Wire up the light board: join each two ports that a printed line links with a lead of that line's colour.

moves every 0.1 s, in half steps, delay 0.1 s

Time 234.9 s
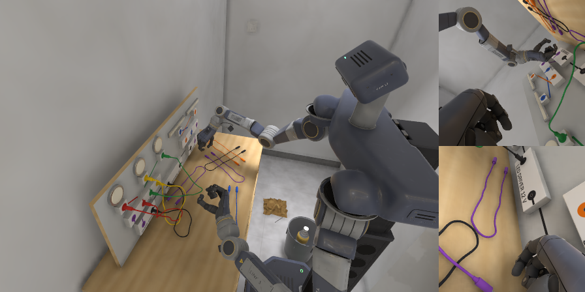C536 R482704524490599510428500430011t517528607i518565608m506544574r490540566l479539560e564661495 L485660403418481554445500417011t518471607i518434608m506456574r490460566l478461560e554661288

R520500515500506500500
R528500519500508500500
R530498523500508500500 L503498498
R528498522500508500500
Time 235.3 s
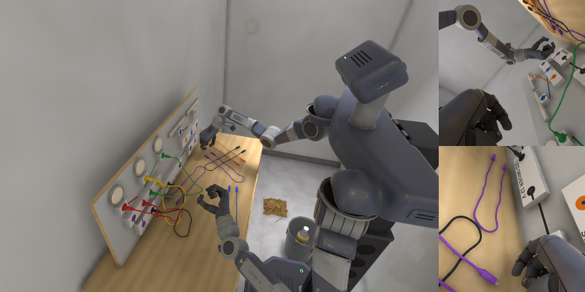C536 R486704528491599511425500434011t517528607i518565608m506544574r490540566l479539560e567663496 L485660403418481554445500417011t518471607i518434608m506456574r490460566l478461560e554661288

R523498516500508500500e515500507
R517498510e512498506
R508498504500502500500
hold
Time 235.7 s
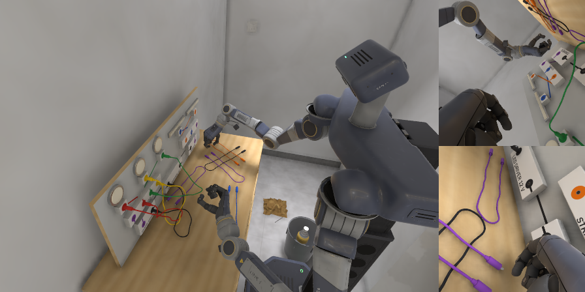C536 R490704532491599511422500437011t517528607i518565608m506544574r490540566l479539560e570663497 L485660403418481554445500417011t518471607i518434608m506456574r490460566l478461560e554661288

R502498499
hold
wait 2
R501498497
R501498494
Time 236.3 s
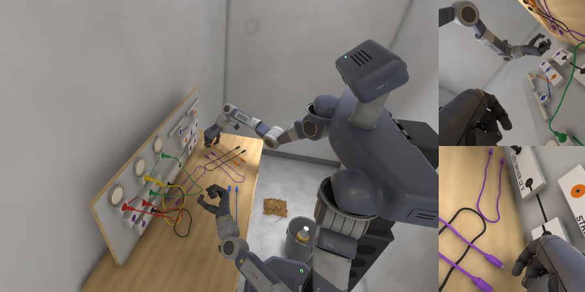C536 R490704532491599511422500437011t517528607i518565608m506544574r490540566l479539560e570663497 L485660403418481554445500417011t518471607i518434608m506456574r490460566l478461560e554661288

hold
hold
hold
R503506501
R501516502502502499500
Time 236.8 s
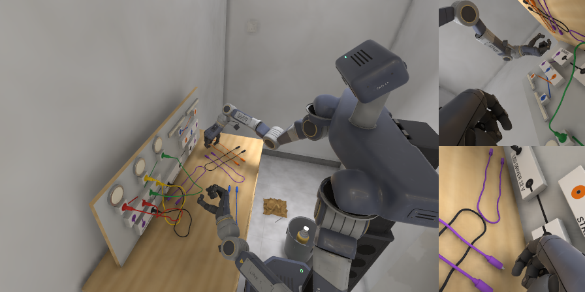C536 R490705532491599511422500437011t517528607i518565608m506544574r490540566l479539560e570664496 L485660403418481554445500417011t518471607i518434608m506456574r490460566l478461560e554661288

R503526501
R503534501
R503540501
R502540499
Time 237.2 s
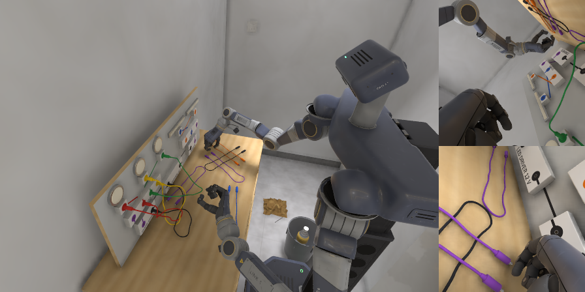C536 R490711532492599511421501438011t517528607i518565608m506544574r490540566l479539560e570664496 L485660403418481554445500417011t518471607i518434608m506456574r490460566l478461560e554661288

R502534499
R502528499t500504500i500496500
R503518498t500505500i500495500
R501508497i500495500
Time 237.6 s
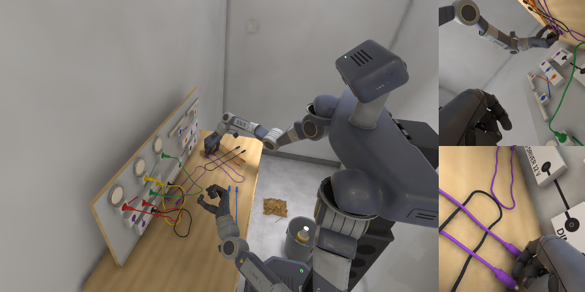C536 R490719532492599511421500438007t517531607i518563608m506543574r490540566l479539560e569665494 L485660403418481554445500417011t518471607i518434608m506456574r490460566l478461560e554661288

R502504499i501495500
Ri500495500
Rt500502500
Ri500501500
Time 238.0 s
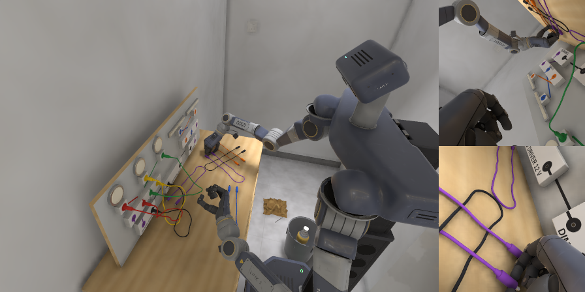C536 R490719532491599511421500438002t517533607i518558607m506543574r490540566l479539560e569665494 L485660403418481554445500417011t518471607i518434608m506456574r490460566l478461560e554661288

Rt501502498i501497499m500500499r500500499l500500499
R504502499t501506496i501493497m500500497r500500497l501500497
R503496498t502508495i502490495
R503486498m500500497r500500497l501501497
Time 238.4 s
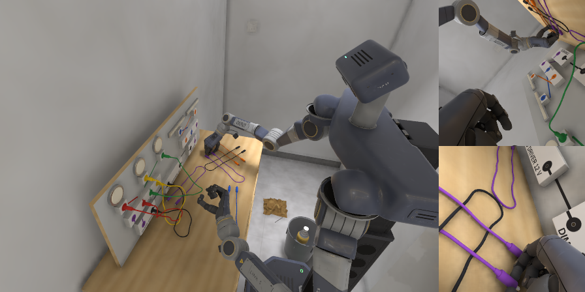C536 R490719532492599511421501438000t518535605i519557607m506543572r490540564l479539557e569665494 L485660403418481554445500417011t518471607i518434608m506456574r490460566l478461560e554661288

R503470491t501510496i502490496m500500497r500500497l501501497
R504458481500498500500m500500497r500500497
R507452461i501490495m500500497r500500497l500500498
R509448443499496498500t501510495m500500497r500500497l500500498
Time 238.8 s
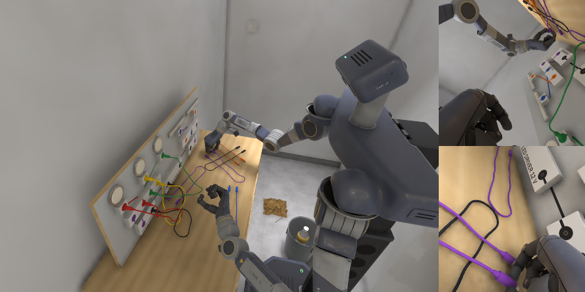C536 R491712529492599511422501438000t517535606i520556608m506544568r490540561l479540555e571666494 L485660403418481554445500417011t518471607i518434608m506456574r490460566l478461560e554661288

R511448422499494498500
R511450404496492498500m500500497r500501498l500501498
R512454394496490498500e517526471
R514454390497490499500e515524473
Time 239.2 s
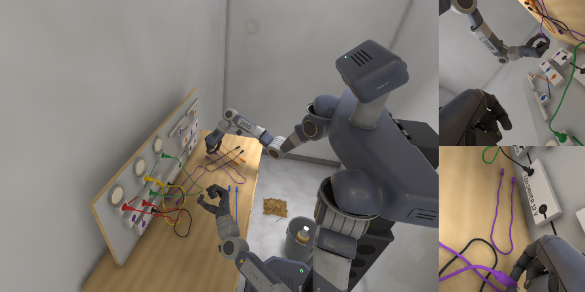C536 R493700508492599510426501433000t517535606i519556608m506544565r490541558l479540552e576674487 L485660403418481554445500417011t518471607i518434608m506456574r490460566l478461560e554661288

R516454389496492498500m500501498r499501499l500501499
R513456389498492497500
R508456389498490497500
R506458389496490498500m500501500r500501499
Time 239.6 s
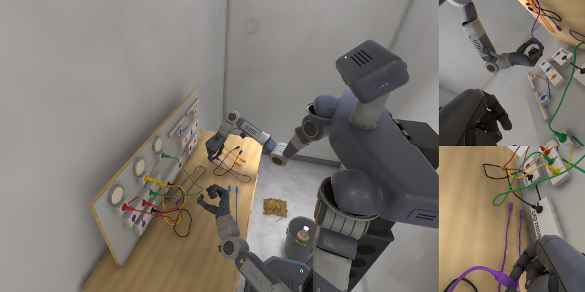C536 R496691484493599508430501428000t517535606i519556608m506545563r490541557l478541551e577678480 L485660403418481554445500417011t518471607i518434608m506456574r490460566l478461560e554661288

R497460390496490498500
R490462390499490498500
R481464392499492498500
R473466392496492498500 L503500501
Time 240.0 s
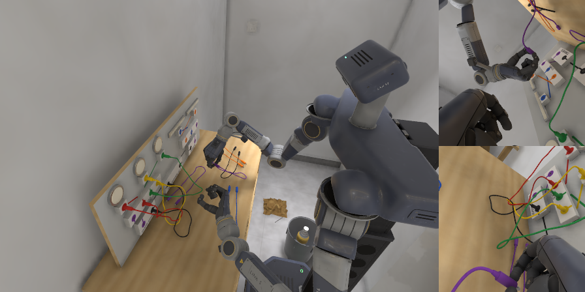C536 R494683460494600506435501424001t517535606i519556608m506545563r490542556l478541551e571678477 L485660403418481554445500417011t518471607i518434608m506456574r490460566l478461560e554661288

R468466391496490498500 L504502509
R466466392497490499500e441472495 L505504518
R467468396497492499500 L508506526497500499500
R470470401497492499500 L510510532
